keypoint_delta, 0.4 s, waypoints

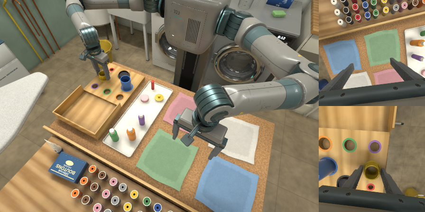R -315 739 722, 0 100 0, -85 0 53, 62. L 127 581 231, 0 100 0, -85 0 53, 128. Base. Camera 1585, 1 82 57, 100 -2 0

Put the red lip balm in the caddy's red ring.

R501479499499501501499501501 L500500500500500501500500501
